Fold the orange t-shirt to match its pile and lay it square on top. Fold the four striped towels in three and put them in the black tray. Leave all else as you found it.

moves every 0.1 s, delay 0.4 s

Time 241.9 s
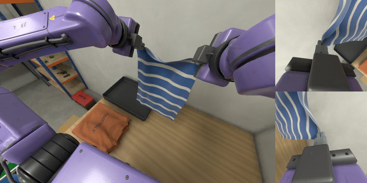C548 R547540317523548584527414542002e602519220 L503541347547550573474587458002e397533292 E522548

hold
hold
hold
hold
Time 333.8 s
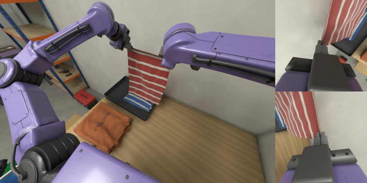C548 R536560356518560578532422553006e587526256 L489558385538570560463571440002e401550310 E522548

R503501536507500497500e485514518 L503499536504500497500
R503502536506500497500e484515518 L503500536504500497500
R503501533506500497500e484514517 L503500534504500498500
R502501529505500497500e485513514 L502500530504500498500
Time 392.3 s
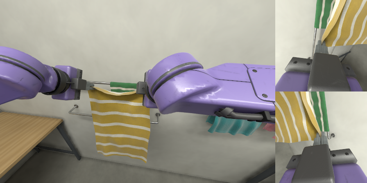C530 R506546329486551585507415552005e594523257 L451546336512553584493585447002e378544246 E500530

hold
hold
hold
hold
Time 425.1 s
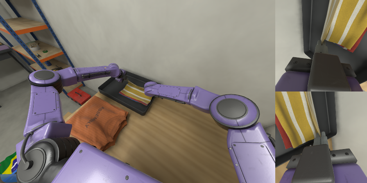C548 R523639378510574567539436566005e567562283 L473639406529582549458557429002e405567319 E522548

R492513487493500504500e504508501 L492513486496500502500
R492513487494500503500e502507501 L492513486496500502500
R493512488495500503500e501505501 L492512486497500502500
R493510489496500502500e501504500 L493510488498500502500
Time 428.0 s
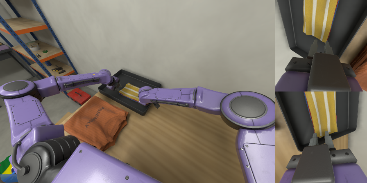C548 R511640356501585553545452576026e569556281 L461640384524588540455547424026e389569305 E522548

hold
hold
L500500500
hold
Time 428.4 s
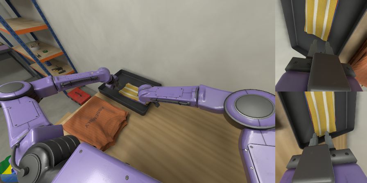C548 R510637356501585553545453576026e570554281 L460637384524588540455547424029e389569304 E522548

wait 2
R500493498500500500503 L500493498
R500486495500500500507 L500486496500500500504
R500475491e507486493 L500475492
R500468488e509482491 L501468488500500500506
R502462486e511479488 L502462484
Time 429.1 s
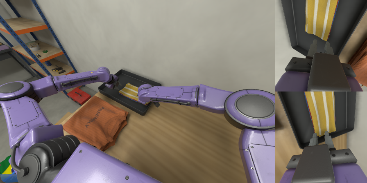C548 R510637356501585553545453576027e570554281 L460636384524588540455547424029e389569304 E522548

R504460484e512476486 L504460481
R507461482e515477483 L507461477500500501500
R511462482499500500503e517478482 L510462475
R515464481e520480480 L514464471500499501500
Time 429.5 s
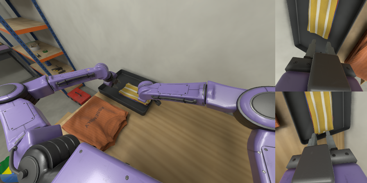C548 R510627352501585553545453576033e572549278 L460627381524588540455547424036e387569302 E522548

R518465480499499500500e522480478 L518466469
R520467478e525483476 L522468465
R523470478 L524471463
R524474479 L525475464
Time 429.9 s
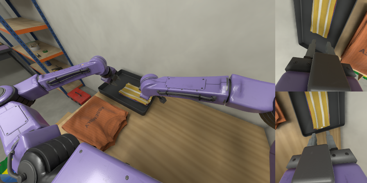C548 R513613346501585552545453576036e577540272 L463612372524588541455547424036e384569298 E522548

R523479482500500500500 L524480467500499500500
R519485486 L520486473
R514491490 L515491480e506492505
R508495494 L508496489
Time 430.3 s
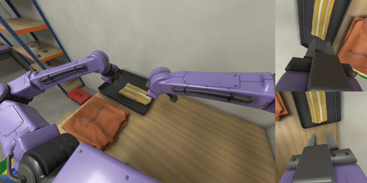C548 R522599337500585552544453576036e588532261 L472599358523588541456547424036e385564299 E522548

L503499496
hold
hold
Re496494498
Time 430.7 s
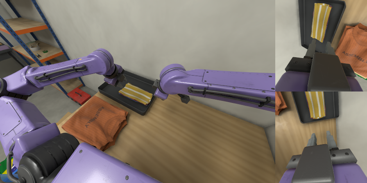C548 R527595333500585553544453576036e593530256 L478595350522588542456547424036e387560300 E522548

Re485480489
R500500500e473468481
Re464465477
Re461467476
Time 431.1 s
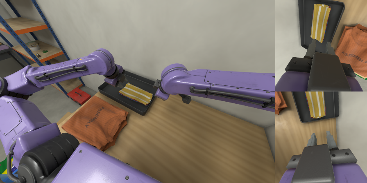C548 R528595332500585552544453577036e594530255 L478595349523588541456547423036e387560300 E522548

Re459472477
Re458476478
Re457481479
Re460486482
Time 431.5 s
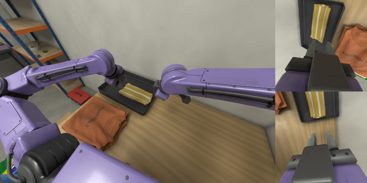C548 R528595332500585552544453577036e586521250 L478595349523588541456547423036e387560300 E522548

Re473492488
hold
R501500500
hold
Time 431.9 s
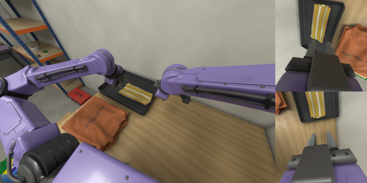C548 R528595333500585552544453576036e566510240 L478595349523588541456547423036e387560300 E522548

hold
hold
B499500503
B494500514
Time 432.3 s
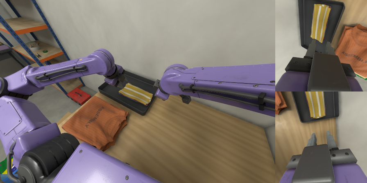C548 R528595333500585552544453576036e563509238 L478595349523588541456547423036e387560300 E522548

B486500531
R498499498 L498499498 B478499547
L496498496 B473499560
R496498497 L496498497 B470498566
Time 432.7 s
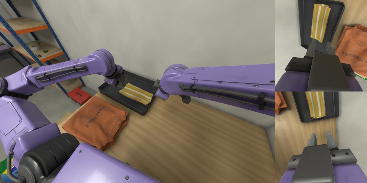C548 R528595332500585552544453577036e563509238 L478595349523588541456547423036e387560300 E522548

R499499499500499500500 B469498566
B472498560
B477499549
B484499534
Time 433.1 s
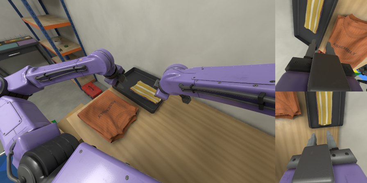C548 R528595333500585552544453577036e565509238 L478595349523588541456547423036e390560304 E522548

B491500517
R503501502 L503501502 B495500499
B492500482
B484500466
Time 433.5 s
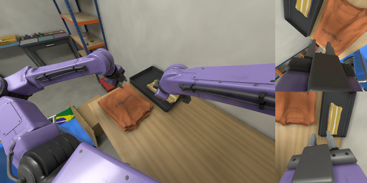C548 R528595333500585552543453577036e565510239 L478595350523588541456547424036e389561303 E522548

R501499497500501500500 L502498497 B476501452
R500497495 B470501440
B466502433
R501500499 L501500500 B464502429
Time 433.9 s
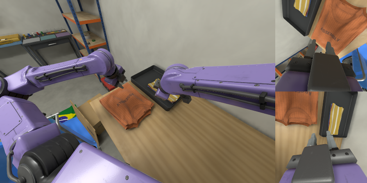C548 R528595332500586552543454577036e564509237 L478596349523588541456547423036e387560299 E522548

B463502428
R500500500 B465502431
B468502437
B473502447
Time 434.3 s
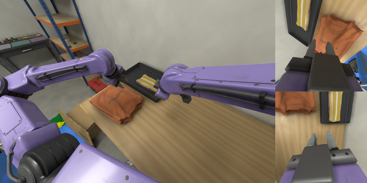C548 R528595333500585552544453577036e564509239 L479595349523588541456547423036e387560301 E522548

L499501501 B480501461
R499501502 L498501502 B488501477
B495500491
R498501503 L498501502
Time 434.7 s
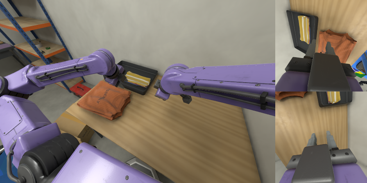C548 R528595333500585552544453577036e564509239 L479595350523588541456547423036e388560301 E522548

hold
hold
hold
hold
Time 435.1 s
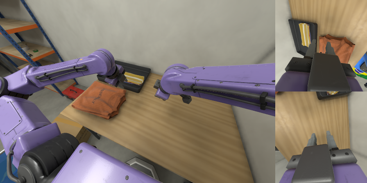C548 R528595332500585552544453577036e564509238 L478595349523588541456547423036e387560300 E522548

hold
hold
hold
B495500500
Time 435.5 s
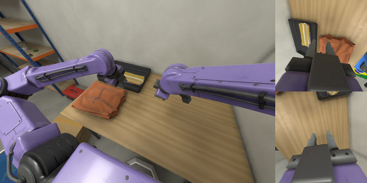C548 R528595333500585552544453577036e564509239 L478595349523588541456547423036e387560300 E522548

B487500500
B478500499
B470500499
B462500498
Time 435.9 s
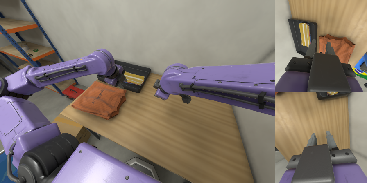C548 R528595332500586552544454577036e563509238 L478595349523588541456547423036e387560300 E522548

B454500498
B448500498
B443500498
B438500497
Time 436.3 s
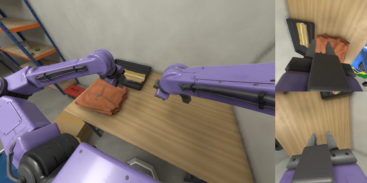C548 R528595332500586552544454577036e564509240 L478595349523588541456547423036e388560302 E522548

B434500497
B431500497
B429500497
B429500497
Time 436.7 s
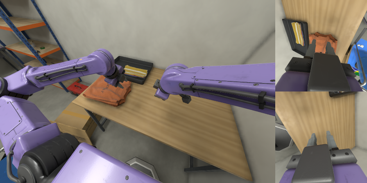C548 R528595332500586552544454577036e563509238 L478595349523588541456547423036e387560300 E522548

B430500497
B431500497
B434500497
B438500497
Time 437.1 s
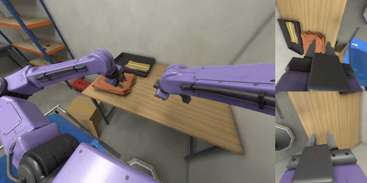C548 R528595333500586552544453577036e565509242 L478595349523588541456547423036e389560304 E522548

B443500498
B448500498
B454500498
B462500498
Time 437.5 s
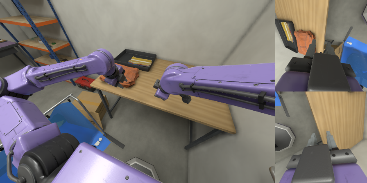C548 R528595333500585552544453577036e565509242 L478595349523588541456547423036e389560304 E522548

B470500499
B478500499
B487500500
B495500500
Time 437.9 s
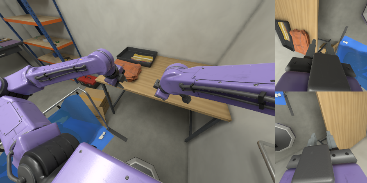C548 R528595333500585552544453577036e565510241 L478595350523588541456547423036e388560303 E522548

B498500497
B496500490
B492500481
B488501473
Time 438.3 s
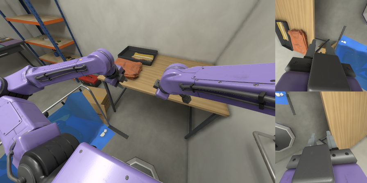C548 R528595333500585552544453577036e564510239 L478595350523588542456547424036e388560301 E522548

B485501466
R501499498 L501499499 B483501459
B480501453
B477501447
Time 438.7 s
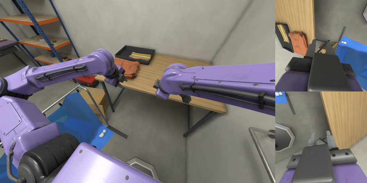C548 R528595332500586552544453577036e564509238 L478595349523588541456547423036e387560300 E522548

L501500499 B475502441
R500499498 B473502435
B471502432
R501500500 B469502429
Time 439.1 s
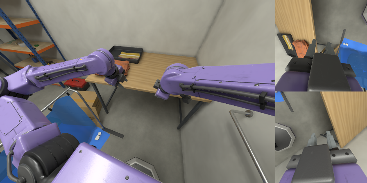C548 R528595332500586552544454577036e564509238 L478595349523588541456547423036e387560300 E522548

B468503424
B466503421
B465503420
L500499499 B465503419
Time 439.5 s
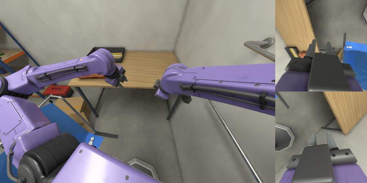C548 R528595332500586552544453577036e563509242 L478595349523588541456547423036e386560299 E522548

B465503417
B465503417
R500500500 L500500500 B465503418
B465503419
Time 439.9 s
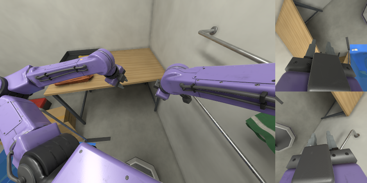C548 R528595333500586552544453577036e564509242 L478595349523588541456547423036e385560299 E522548

B466503421
B467503423
B469503427
B471503432
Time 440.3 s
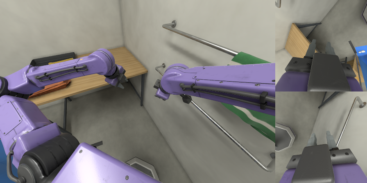C548 R528595332500586552544453577036e564509242 L479595349523588541456547423036e386560299 E522548

B473502437
R499500500 L499500501 B474502442
B476502446
B479502451
